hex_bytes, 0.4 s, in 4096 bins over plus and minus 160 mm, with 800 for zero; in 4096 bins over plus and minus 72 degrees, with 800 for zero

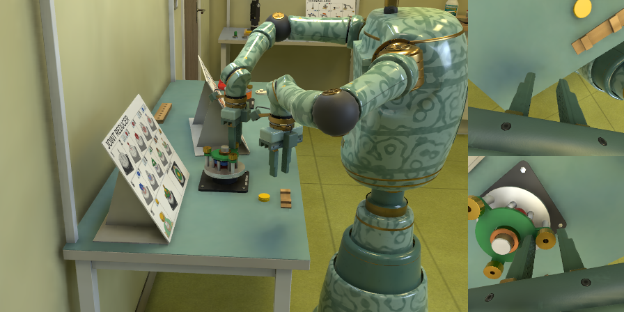R 13 604 1604, 0 100 2, 41 -2 91, 31. L 128 573 1326, 0 100 1, 79 0 62, 30. Base. Camera 1538, 1 37 93, 100 -2 0

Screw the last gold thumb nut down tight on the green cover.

8028078007FE7FA917FFF800800800800800800B90800800800
